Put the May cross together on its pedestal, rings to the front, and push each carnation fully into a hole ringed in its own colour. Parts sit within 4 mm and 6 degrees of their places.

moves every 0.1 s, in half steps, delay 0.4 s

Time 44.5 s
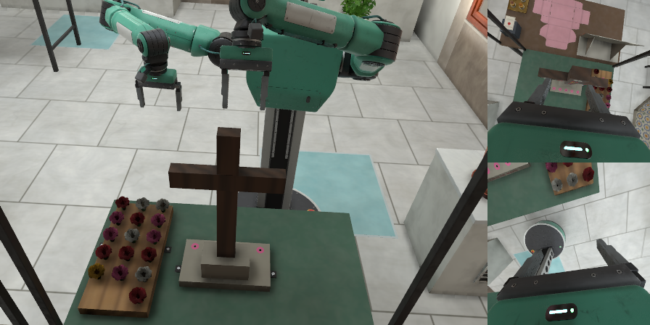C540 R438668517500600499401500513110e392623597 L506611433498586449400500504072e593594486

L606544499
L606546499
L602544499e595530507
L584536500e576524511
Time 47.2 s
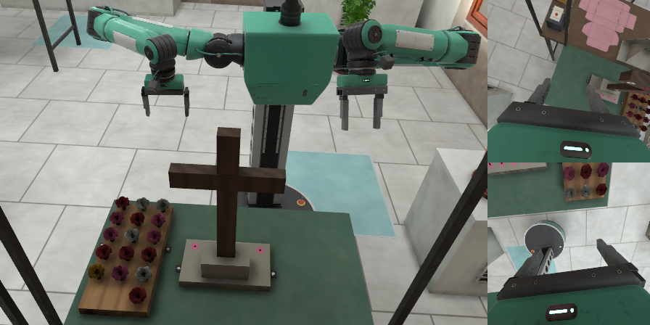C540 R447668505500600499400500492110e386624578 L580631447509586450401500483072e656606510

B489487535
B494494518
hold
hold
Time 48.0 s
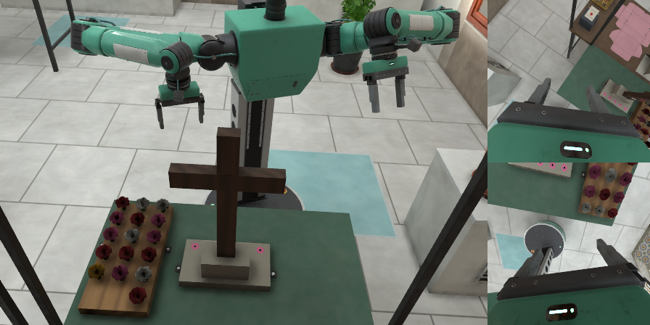C540 R458668494500600499405500469110e383623547 L602631469520586453408500461072e661606553

R470534482493506499460e487530518
R457552471490508499460e492480543
R442562465486512499474e497442561
R432572464483514498500
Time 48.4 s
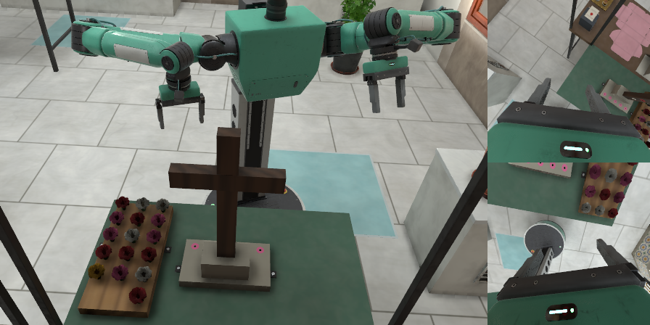C540 R458668494500600499405500470110e382624547 L602631469520586453408500461072e661606552

R430576459481514499500
R428578455481512499500
R429580454483512498500
R428580455483514498500e504486500
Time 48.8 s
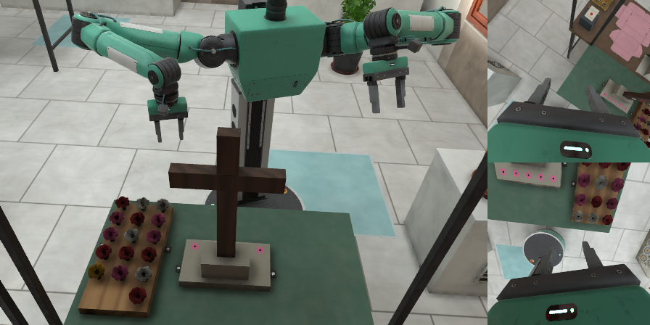C540 R448680487501600491403499477054e381622556 L602631469520586453408500461072e661606552

R428578455481514499500
R430576456481514499500
R433578457483514498500
R434578459484514500500
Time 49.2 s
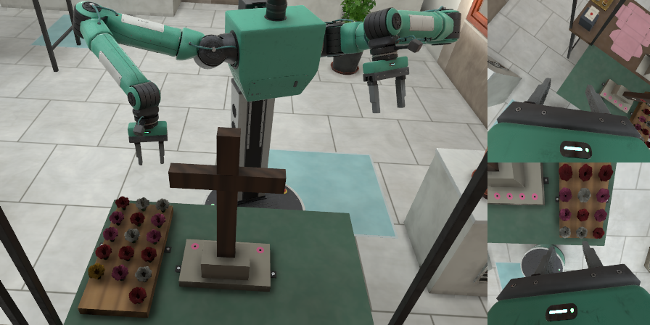C540 R432697478501598479401498486054e381616563 L602631469520586453408500461072e661606552

R438576461484512500500
R445574466486510499500
R452572471487510498500
R463568479490508499500
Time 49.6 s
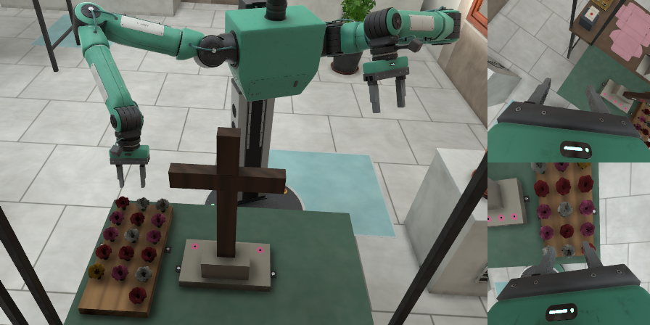C540 R417714468500594467400498496054e381617561 L602631469520586453408500461072e661606552

R477560487494506501500
R490540494
hold
R501500502
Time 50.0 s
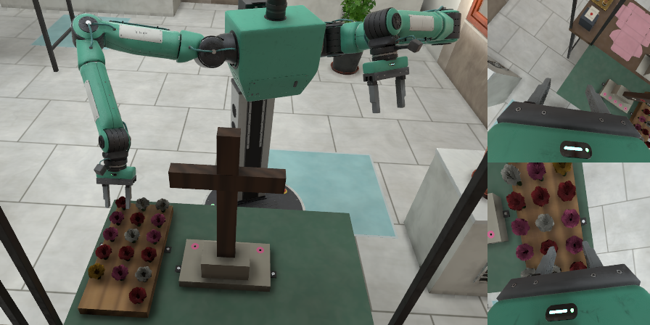C540 R406729461498591459400499503054e380624556 L602631469520586453408500461072e661606552

hold
hold
hold
hold
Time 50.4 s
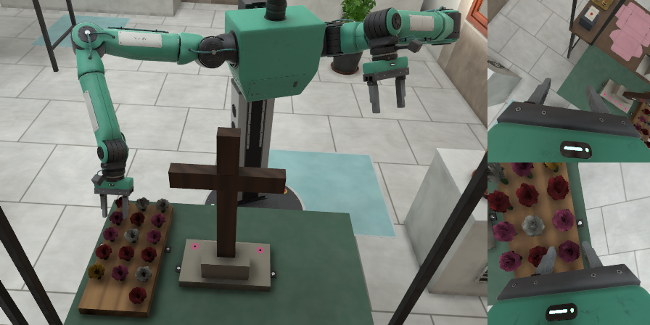C540 R404737460497590457400499504054e380629552 L602631469520586453408500461072e661606553

R502494504
hold
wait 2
R501500502
R501510502
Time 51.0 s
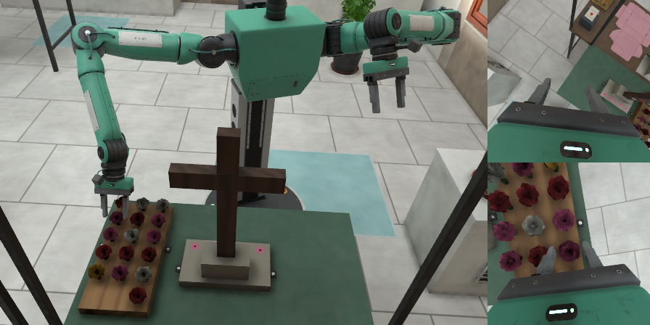C540 R404736460497590457400499504054e380629552 L602631469520586453408500461072e661606552

R502522504
R502528504
R502524504498498501500
R502514504
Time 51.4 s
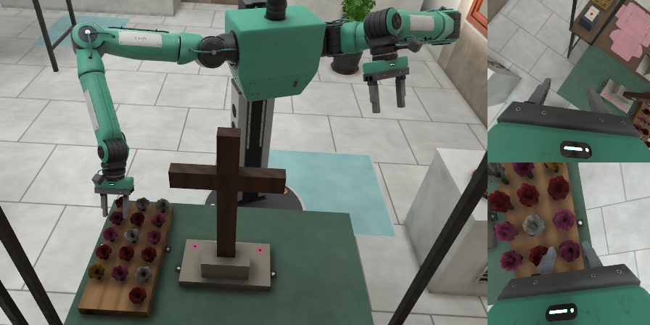C540 R404737460497590457400499504054e380629553 L602631469520586453408500461072e661606552

R502504504500500500500
hold
hold
hold
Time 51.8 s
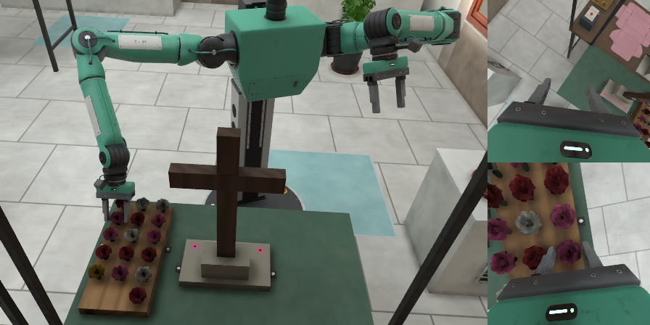C540 R404742460497590457400499503054e380632551 L602631469520586453408500461072e661606552

R499496503500500500472
hold
hold
hold
R502486504
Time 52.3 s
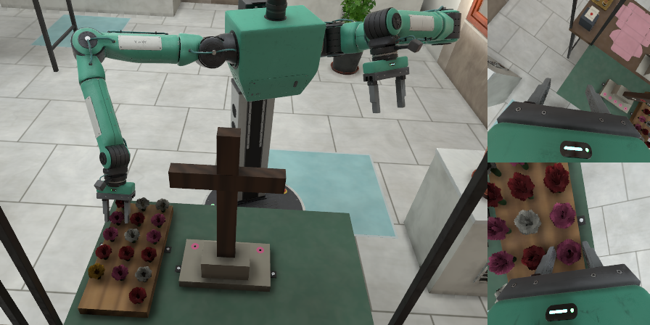C540 R404743460497590457400499504054e380633551 L602631469520586453408500461072e661606552

R502464504
R503442501
R504430503500500500493
R510424501
